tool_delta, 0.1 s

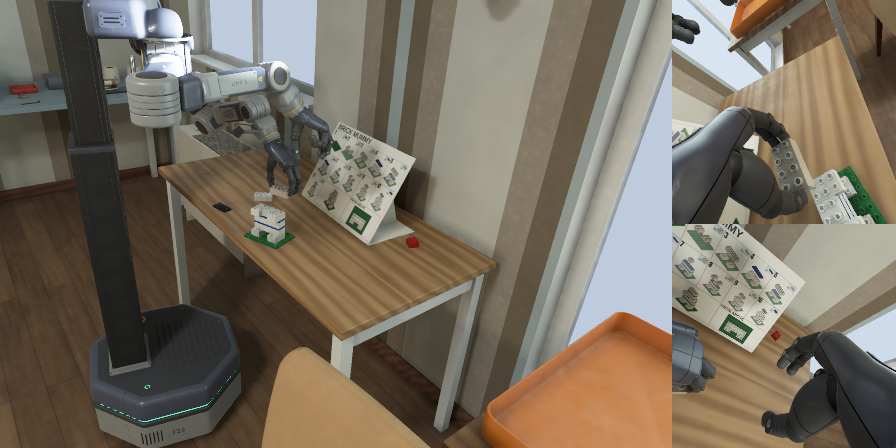R -44 441 1224, 0 100 0, 87 0 49, 53, tips 15 13 124, 24 81 125, 6 81 125, -10 40 66, -21 39 60. L -123 581 1319, 0 100 0, -83 0 55, 58, tips 16 -10 125, 23 -84 125, 7 -84 125, -10 -42 56, -22 -42 51. Base. Camera 765, 3 46 89, 100 -6 0

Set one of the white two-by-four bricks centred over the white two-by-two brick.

R500500500500500500499t500500500i500500500m500500500r500500500l500500500 L500500500500500500485t502476497i499513499m500512498r500500501l500500500 B494528500
